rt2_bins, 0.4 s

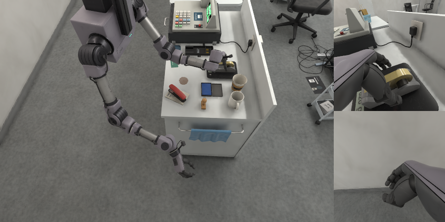R 605 -437 703, 78 8 -62, 12 -99 3, 20, tips 15 29 124, 22 65 126, 5 64 126, -12 65 122, -32 66 110. L 630 329 821, 42 11 -90, 25 -97 0, 80, tips 15 1 124, 25 -94 126, 5 -94 125, -15 -94 122, -38 -93 108. Base. Camera 612 -768 1888, -20 48 -85, 95 32 -4

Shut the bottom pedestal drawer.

0 128 128 128 128 128 128 200 128 128 128 128 128 128 128 128 128 128 128 128 128 128 128 115 121 184 128 128 128 26 128 130 128 128 126 128 128 125 128 128 126 128 127 126 128 128 128 128
